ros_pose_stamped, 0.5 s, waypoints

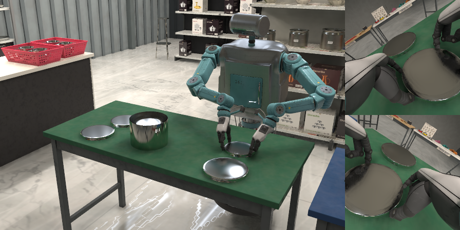R 609 88 15, -1 24 -97, 100 0 -1, 46, tips 12 4 124, 14 86 125, 6 44 67. L 608 225 15, 0 -23 -97, -100 -1 0, 43, tips 12 -7 124, 14 -87 125, 6 -44 68. Base. Camera 2134 717 803, -79 -49 -36, -52 85 -1
right_pose: {position: {x: 0.6085, y: 0.0877, z: 0.0146}, orientation: {x: -0.703, y: -0.701, z: -0.082, w: 0.086}}
right_gripper: {position: 0.0456}
right_thumb: {thumb_x: 0.0124, thumb_y: 0.0044, thumb_z: 0.1244}
right_index: {index_x: 0.0139, index_y: 0.0863, index_z: 0.1252}
right_middle: {middle_x: 0.0063, middle_y: 0.0437, middle_z: 0.0672}
left_pose: {position: {x: 0.6079, y: 0.2249, z: 0.0149}, orientation: {x: 0.704, y: -0.700, z: 0.083, w: 0.083}}
left_gripper: {position: 0.0428}
left_thumb: {thumb_x: 0.0116, thumb_y: -0.0073, thumb_z: 0.1238}
left_index: {index_x: 0.0142, index_y: -0.0868, index_z: 0.1254}
left_middle: {middle_x: 0.0063, middle_y: -0.0435, middle_z: 0.0683}
base: {forward: 0.0000, left: 0.0000, turn_left: 0.000}

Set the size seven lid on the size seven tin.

right_pose: {position: {x: 0.6165, y: 0.0904, z: 0.0838}, orientation: {x: -0.702, y: -0.702, z: -0.087, w: 0.086}}
right_gripper: {position: 0.0309}
right_thumb: {thumb_x: 0.0161, thumb_y: 0.0105, thumb_z: 0.1250}
right_index: {index_x: 0.0153, index_y: 0.0814, index_z: 0.1254}
right_middle: {middle_x: 0.0063, middle_y: 0.0437, middle_z: 0.0655}
left_pose: {position: {x: 0.6159, y: 0.2210, z: 0.0833}, orientation: {x: 0.703, y: -0.701, z: 0.087, w: 0.083}}
left_gripper: {position: 0.0275}
left_thumb: {thumb_x: 0.0154, thumb_y: -0.0136, thumb_z: 0.1240}
left_index: {index_x: 0.0153, index_y: -0.0833, index_z: 0.1256}
left_middle: {middle_x: 0.0063, middle_y: -0.0435, middle_z: 0.0659}
